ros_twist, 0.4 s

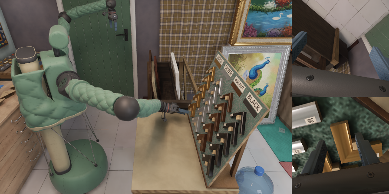R 747 -575 837, 83 -46 -30, 16 72 -67, 50. L 607 377 1241, 0 0 -100, 0 100 0, 110. Base. Camera -28 -1444 1689, 40 75 -54, 88 -47 -1

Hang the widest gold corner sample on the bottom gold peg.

right_twist: {linear: {x: -0.016, y: 0.012, z: 0.010}, angular: {x: 0.00, y: 0.00, z: 0.00}}
right_gripper: {position: 0.090}
left_twist: {linear: {x: 0.004, y: 0.000, z: -0.002}, angular: {x: 0.00, y: 0.00, z: 0.00}}
left_gripper: {position: 0.110}
cmd_vel: {linear: {x: 0.000, y: 0.000}, angular: {z: 0.000}}
